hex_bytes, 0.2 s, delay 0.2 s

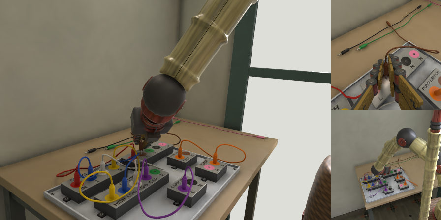R -56 244 668, -21 61 76, 96 0 27, 10. Camera 316, 1 22 98, 100 -6 0

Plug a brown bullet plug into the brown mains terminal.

7F57FD7DB807755810FFF
